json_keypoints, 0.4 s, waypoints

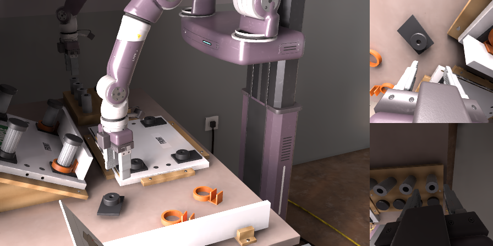R 465 -504 137, -1 0 -100, 11 -99 0, 56. L 500 248 78, 0 0 -100, 27 -96 0, 62. Base. Camera 772 1274 671, -38 -83 -40, -91 41 1
{"right": {"points": [465.4, -504.4, 257.4, 460.2, -466.6, 137.4, 468.9, -542.1, 137.3]}, "left": {"points": [500.7, 248.0, 198.2, 511.4, 208.0, 78.3, 489.1, 287.1, 78.1]}, "base": [0.0, 0.0, 0.000]}

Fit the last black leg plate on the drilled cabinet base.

{"right": {"points": [464.9, -504.3, 257.6, 459.7, -466.5, 137.6, 468.4, -542.0, 137.6]}, "left": {"points": [544.2, 300.3, 188.6, 560.5, 262.3, 68.7, 529.4, 338.5, 68.6]}, "base": [-0.1, -0.1, 0.000]}
